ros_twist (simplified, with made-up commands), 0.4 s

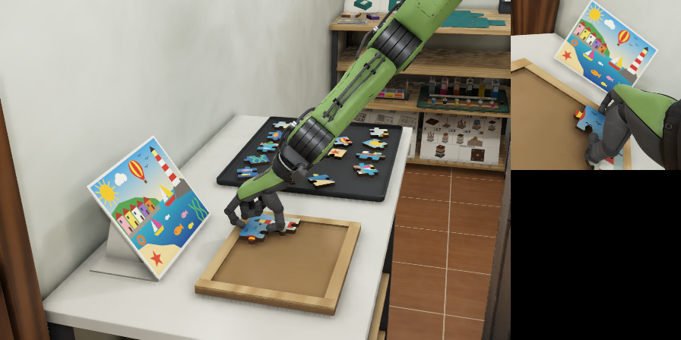R 367 -576 20, 4 0 -100, 10 -99 0, 28, tips 15 18 107, 16 77 108, 6 45 63, -10 43 56. Base. Camera 1340 -143 623, -84 -37 -40, -39 92 -3

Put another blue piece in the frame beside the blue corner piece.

twist: {linear: {x: 0.000, y: 0.000, z: 0.000}, angular: {x: 0.00, y: 0.00, z: 0.00}}
gripper: {position: 0.031}
thumb: {thumb_x: 0.000, thumb_y: -0.013, thumb_z: 0.004}
index: {index_x: 0.000, index_y: 0.012, index_z: 0.002}
middle: {middle_x: 0.000, middle_y: -0.001, middle_z: 0.009}
ring: {ring_x: 0.000, ring_y: -0.003, ring_z: 0.007}
cmd_vel: {linear: {x: 0.000, y: 0.000}, angular: {z: 0.000}}
